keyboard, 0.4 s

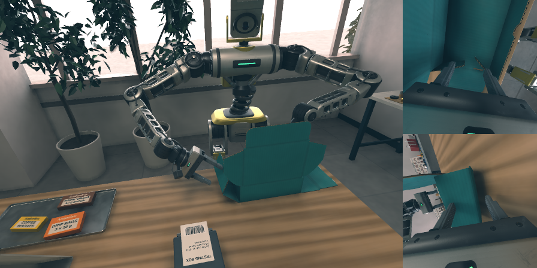R 16 502 599, 82 57 -6, -57 81 -9, 69. L 306 502 648, -17 98 -4, -13 1 99, 66. Base. Camera 584, -3 48 88, 100 6 0

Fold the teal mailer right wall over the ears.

R> d41 r5 w5 k6 e5 j8 x6
